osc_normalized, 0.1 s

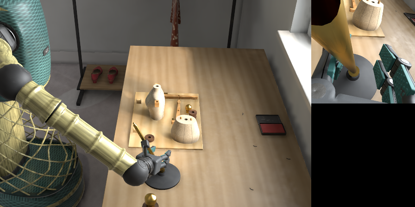R 834 -468 131, 18 88 -43, 98 -20 1, 50. Base. Camera 1039 -1628 1220, -15 80 -58, 98 20 1

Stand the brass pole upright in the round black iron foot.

[-0.004, -0.006, -0.002, -0.012, 0.009, -0.003, 0.10, 0.000, 0.000, 0.000]
